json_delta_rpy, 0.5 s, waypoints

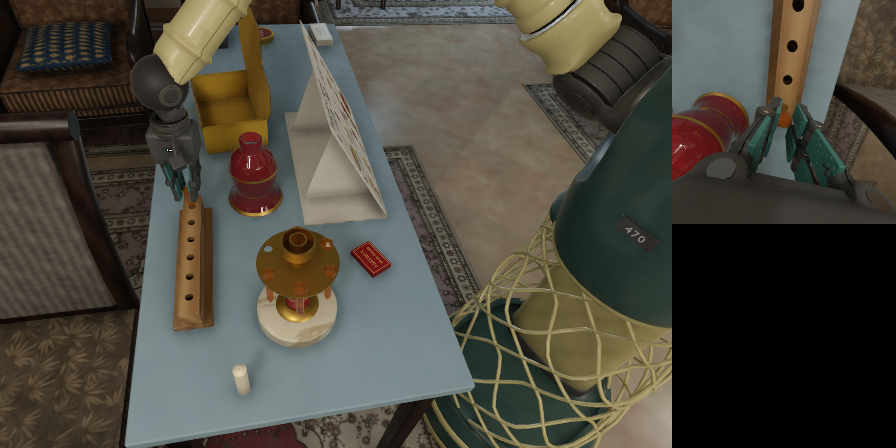R 728 -569 114, 0 0 -100, 86 -52 0, 17. Base. Camera 850 91 747, -40 -52 -76, -84 53 7

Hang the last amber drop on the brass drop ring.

{"arm": {"position": {"x": -10.9, "y": 48.5, "z": 85.9}, "rotation": {"roll": 0.0, "pitch": 0.3, "yaw": 12.0}, "grip": 0.00}, "base": {"forward": 0.0, "left": 0.1, "turn_left": 0.0}}
